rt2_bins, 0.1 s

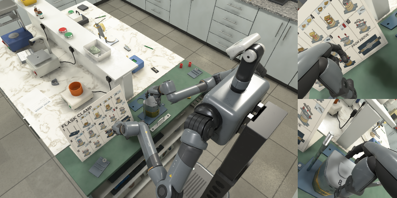R 501 45 1045, 0 -2 -100, 100 3 0, 55, tips 16 -3 123, 28 92 125, 6 45 63, -14 43 57. L 451 348 1035, 1 0 -100, -100 -2 -1, 27, tips 17 -17 108, 27 -76 109, 6 -44 75, -13 -40 67. Base. Camera -144 700 2180, 46 -44 -78, -69 -72 0

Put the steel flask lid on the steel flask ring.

0 128 128 126 128 128 128 148 128 128 128 128 128 128 128 128 128 128 128 128 128 128 128 128 128 128 183 128 128 128 128 128 128 128 128 128 128 128 128 128 128 128
